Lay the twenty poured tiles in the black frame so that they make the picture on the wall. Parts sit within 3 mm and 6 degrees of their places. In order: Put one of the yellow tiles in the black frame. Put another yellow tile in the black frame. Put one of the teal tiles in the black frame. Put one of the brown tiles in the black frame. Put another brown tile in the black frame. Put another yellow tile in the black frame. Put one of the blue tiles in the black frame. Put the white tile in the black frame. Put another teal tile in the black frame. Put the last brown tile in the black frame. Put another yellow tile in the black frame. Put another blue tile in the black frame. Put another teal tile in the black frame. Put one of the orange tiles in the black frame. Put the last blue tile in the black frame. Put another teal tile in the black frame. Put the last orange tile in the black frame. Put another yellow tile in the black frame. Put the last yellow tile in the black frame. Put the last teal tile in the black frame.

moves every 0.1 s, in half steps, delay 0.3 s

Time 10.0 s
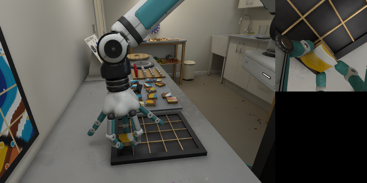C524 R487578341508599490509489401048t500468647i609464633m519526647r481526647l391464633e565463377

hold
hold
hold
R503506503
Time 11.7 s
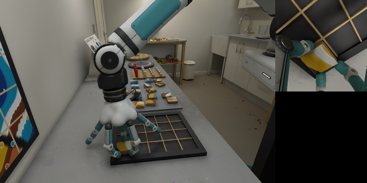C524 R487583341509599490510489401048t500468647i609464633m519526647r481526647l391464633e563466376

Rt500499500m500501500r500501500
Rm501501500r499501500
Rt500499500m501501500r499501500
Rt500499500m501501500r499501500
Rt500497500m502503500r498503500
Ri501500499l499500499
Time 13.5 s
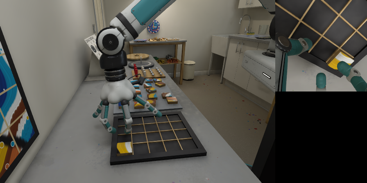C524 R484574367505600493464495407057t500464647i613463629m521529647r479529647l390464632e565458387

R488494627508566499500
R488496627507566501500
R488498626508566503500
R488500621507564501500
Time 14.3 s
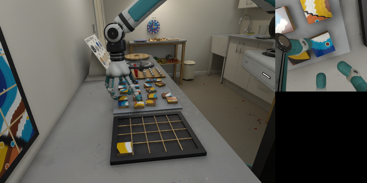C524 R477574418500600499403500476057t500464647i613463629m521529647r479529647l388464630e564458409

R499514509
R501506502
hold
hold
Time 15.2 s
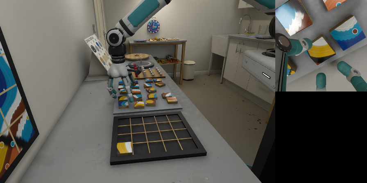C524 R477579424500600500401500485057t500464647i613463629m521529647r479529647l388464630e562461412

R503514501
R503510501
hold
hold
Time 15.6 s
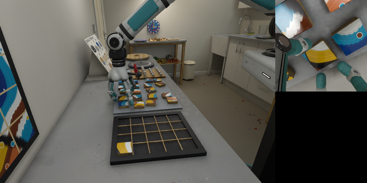C524 R477584424500600500401500484057t500464647i613463629m521529647r479529647l388464630e561463412

hold
Rt500505500m497496500r503496500l499499499
Rt500506500m496495500r504495500
Rt500506500
Rt500507499m496495499r504495499l499500499
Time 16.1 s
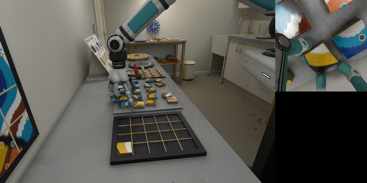C524 R477584424500600500401500484057t500464647i613463629m521529647r479529647l388464630e561464412

Rt500504499i500500501m499497499r501497499
Rt500504498i497501503l502501501
R503488501i495502505l502501502
R503470501i497501503
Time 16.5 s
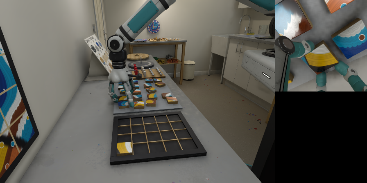C524 R477584424500600500401500484047t500469648i613463629m518526647r482526647l388464630e561464412

R504462479i499500500
R510468438497502503500
R515480402495502504500l501500500
R517488381496502506500t500503499i498501502
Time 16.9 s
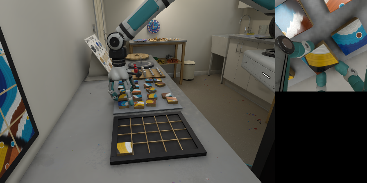C524 R477580422500600500401500484047t500469647i609465633m518526647r482526647l391465633e562461411

R517494375496504506500
R518494372495504504500
R517494375495504504500
R519496374494504507500
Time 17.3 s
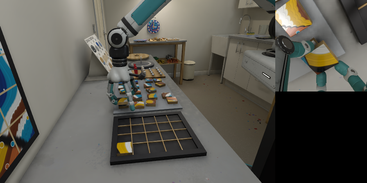C524 R480577398496600498401495486047t500469647i607465634m518526647r482526647l395466636e566455401

R518498379494504507500
R517498386495502504500
R513498402495502504500
R511500425495502504500
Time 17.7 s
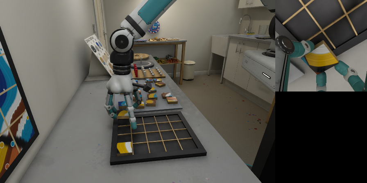C524 R483577371492600495401491489047t500469647i606466635m518526647r482526647l396466637e569453390

R509504451
R506508478
R502508495
R503504501
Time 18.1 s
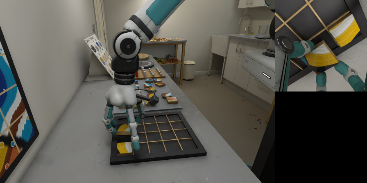C524 R485577354489599493401489491047t500469647i606466635m518526647r482526647l396466637e570454382

hold
hold
hold
R503508503499500503500
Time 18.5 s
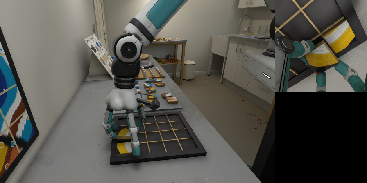C524 R485579353489599492401489491047t500469647i606466635m518526647r482526647l396466637e569454382

R501516504500500504500
R501516504
R501510502
R503506501
hold
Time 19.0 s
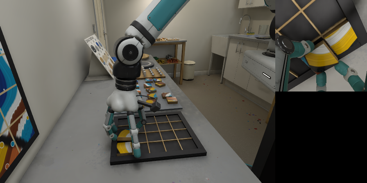C524 R485582353488599492401487491047t500469647i606466635m518526647r482526647l396466637e569455382

R506500504
R507498506
hold
R503498503
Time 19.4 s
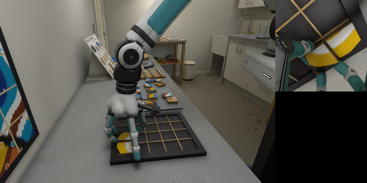C524 R485583353488599492401487491047t500469647i606466635m518526647r482526647l396466637e568456381

hold
hold
Rt500502499m500498499r500498499l496499497
Rt500501500m500499500r500499500l499500499
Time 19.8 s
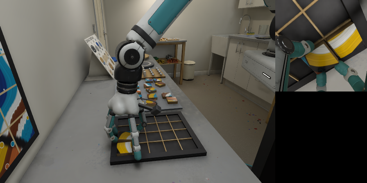C524 R485583354488599492401487491047t500469647i606466635m518526647r482526647l396466637e569456382

Rt500499500m500501500r499500500l500500501
Rr499501500
Rt500499500m501501500
Rt500498500r499501500
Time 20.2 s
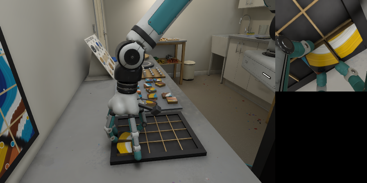C524 R485583354488599492401487491048t500469647i606466635m519527647r482527647l395466636e569456382

Rt500497500m502502500r498502500
Rt500496500m502503500r497503500
Rm502503500
Ri502499498m501501500r499501500l496499497
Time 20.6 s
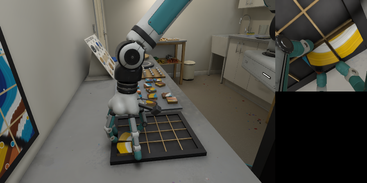C524 R485583354488599492401487491052t500466647i606466635m520528647r481528647l397467638e569456382

R503494501i504499496m500500499l494498495
R502478506t500500499i505498495m500499499l495498496
R503462518i505498496r500499499l496499496
R503460557499500498500l496499497
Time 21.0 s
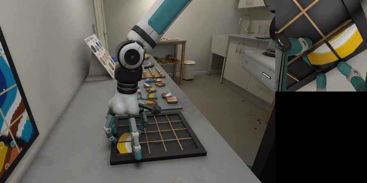C524 R485583354488599492401487491057t500464647i608465633m521530647r479530647l394466636e569455382

R507470598501500497500l496499497
R507480626503500497500
R509486636504500494500l496499497
R510490638504502494500l496499496
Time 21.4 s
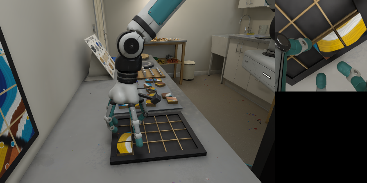C524 R486576369489599493401488491056t500464646i612463630m521529646r479529646l392465633e571450388

R508490639503502497500i500500499
R508492639503502497500l497499497
R510492638504500494500i501500499l498499497
R508494639504500494500
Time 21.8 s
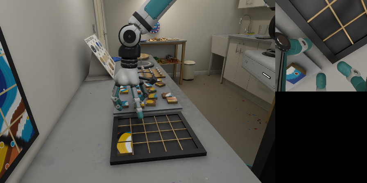C524 R487574394492599494401491491056t500464646i612463630m521529646r479529646l390465632e572447400

R508496639505502496500l497499497
R508498639505502496500l498499498
R510498638505500496500
R508500634505500496500l496499496
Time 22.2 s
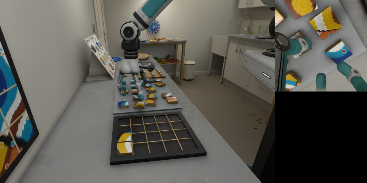C524 R489573428496600497400496492056t500464646i613463629m521529646r479529646l391465632e572449413

R508504624505502496500
R507510598503502497500
R506518569
R503520535502500499500l498499497
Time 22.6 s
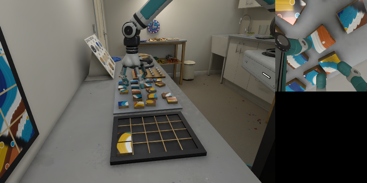C524 R491574455499600499400499492056t500464646i613463629m521529646r479529646l390465632e571453425

R501516513
R502510499
Rl498499498
Rl498499498
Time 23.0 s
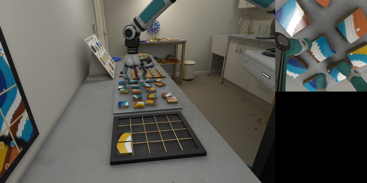C524 R491578462500600500400500492056t500464646i613463629m521529646r479529646l391465633e570458430

hold
R502500499
R502508499l496499496
R502518499500502500500
R503522501l497499498
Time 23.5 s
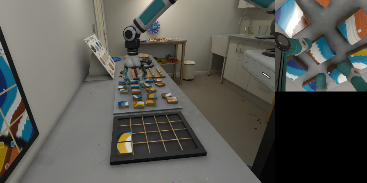C524 R491579461500600500400500492056t500464646i613463629m521529646r479529646l392465633e570458430

R503520501
R503514501l496499496
R502508499
R502504499
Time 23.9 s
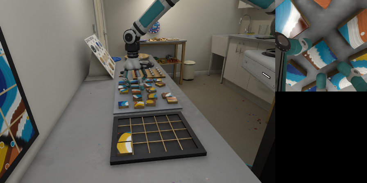C524 R491583461500600500400500493056t500464646i613463629m521529646r479529646l390464632e568460430

hold
hold
hold
Rt500503500m498497500r502498500
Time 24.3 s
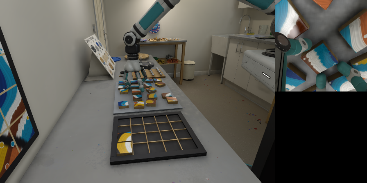C524 R491584461500600500400500493056t500464646i613463629m521529646r479529646l388464629e568461430

Rt500504500m497496500r502497500
Rt500504500r502497500
Rt500504500m497496500r502497500
Rt500504500m497496500r502497500
Rt500499500m500499500r503496500
Rt500502499i499500501m499498499r501499499
